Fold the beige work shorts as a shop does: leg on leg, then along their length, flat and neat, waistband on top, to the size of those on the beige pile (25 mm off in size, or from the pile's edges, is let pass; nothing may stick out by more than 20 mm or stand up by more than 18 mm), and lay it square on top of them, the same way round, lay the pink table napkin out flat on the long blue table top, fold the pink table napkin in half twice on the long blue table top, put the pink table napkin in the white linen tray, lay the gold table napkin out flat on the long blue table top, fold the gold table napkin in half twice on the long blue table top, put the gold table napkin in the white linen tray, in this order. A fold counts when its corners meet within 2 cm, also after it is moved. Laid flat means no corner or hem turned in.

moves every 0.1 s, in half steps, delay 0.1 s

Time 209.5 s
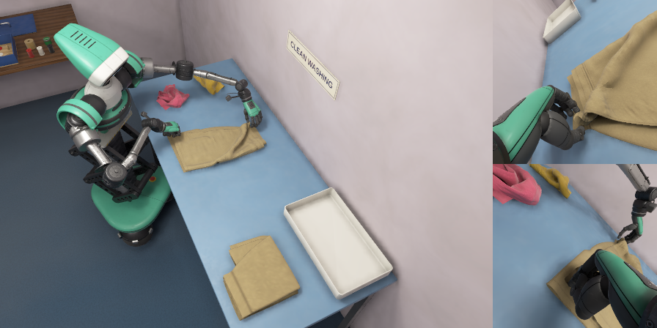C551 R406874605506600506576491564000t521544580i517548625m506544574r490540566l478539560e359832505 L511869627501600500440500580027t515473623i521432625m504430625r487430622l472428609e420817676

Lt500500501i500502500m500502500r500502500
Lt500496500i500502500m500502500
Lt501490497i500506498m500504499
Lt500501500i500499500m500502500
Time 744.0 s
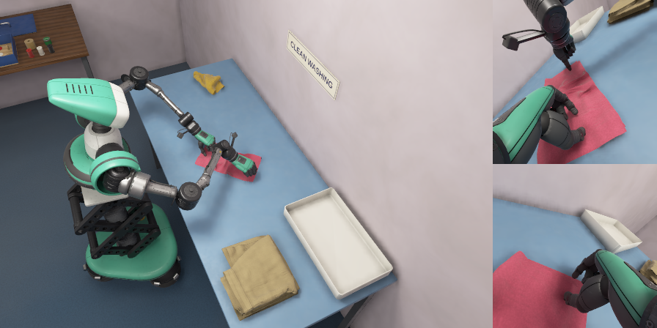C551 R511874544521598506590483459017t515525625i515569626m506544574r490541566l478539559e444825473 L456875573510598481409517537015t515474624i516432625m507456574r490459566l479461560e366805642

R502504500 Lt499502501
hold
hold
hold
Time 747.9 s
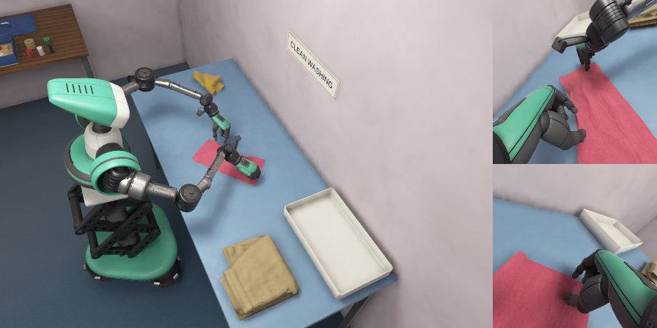C551 R515875540521598506590483459016t515525624i515569626m506544574r490541566l478539559e444825471 L472859585489596473409501542019t514477625i515429626m507456574r490459566l479461560e376802635

L522492507498500504500t501500500
L510494503500500502500
hold
hold
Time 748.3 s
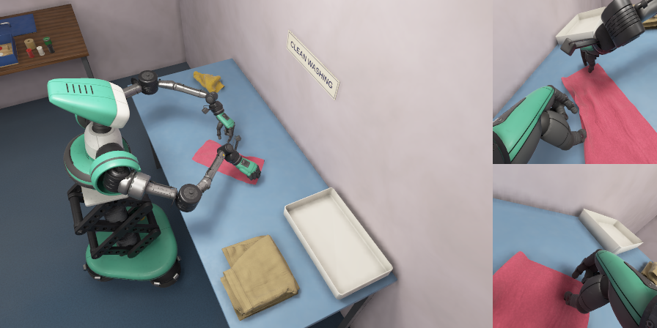C551 R515875540521598506590483459016t515525624i515569626m506544574r490541566l478539559e444825471 L476858587486595472410499543020t515478625i515429626m507456574r490459566l479461560e381803631

hold
L500500500
hold
R500498500 L500500500
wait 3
R502500500
R504500500
R506500498
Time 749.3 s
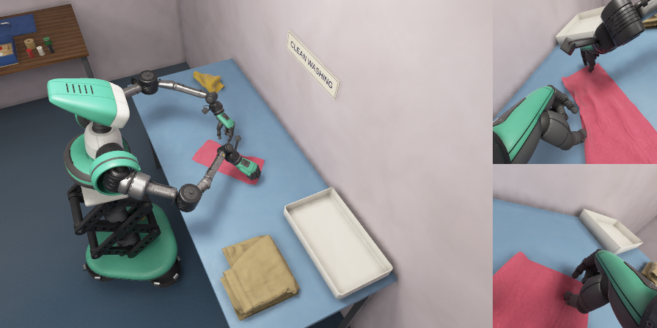C551 R515875540521598506590483459016t515525624i515569626m506544574r490541566l478539559e444825471 L476858587486595473410499543020t515478625i515429626m507456574r490459566l479461560e381803631

R508498497
R508498497
R506498500
R506500500
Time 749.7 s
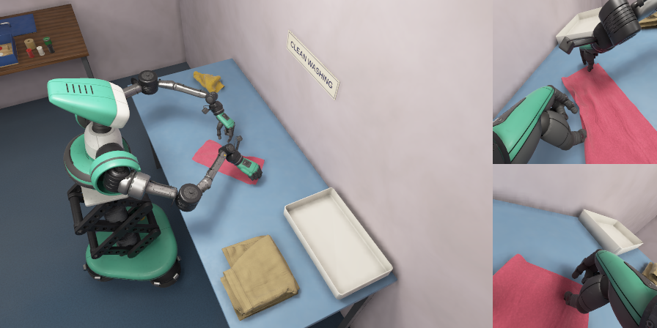C551 R517875539521598506590483459017t515525624i515569626m506544574r490541566l478539559e444824471 L476858587486595473410499543020t515478625i515429626m507456574r490459566l479461560e381803631

R506500498
R504500498
hold
hold
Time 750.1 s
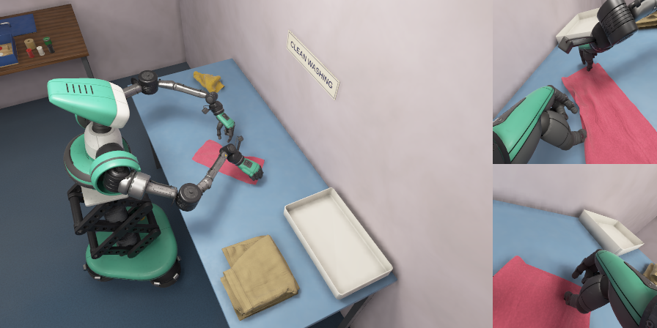C551 R518875539521598506590483459017t515525624i515569626m506544574r490541566l478539559e444824472 L476858587486595473410499543020t515478625i515429626m507456574r490459566l479461560e381803631

R498494500
R498488498
R497484490
R493484484
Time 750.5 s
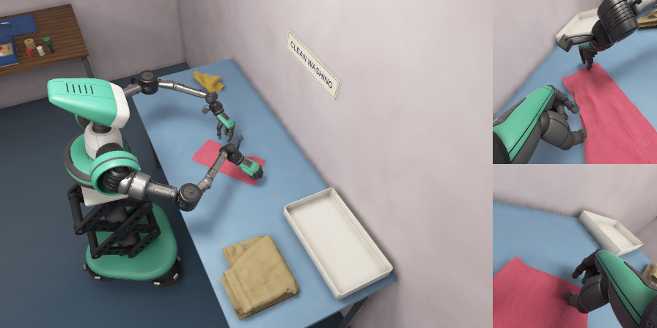C551 R518873539521598506590483459017t515525624i515569626m506544574r490541566l478539559e444824471 L476858587486595473410499543020t515478625i515429626m507456574r490459566l479461560e381803631

R489490479
R486496471
R486500469
R486500469
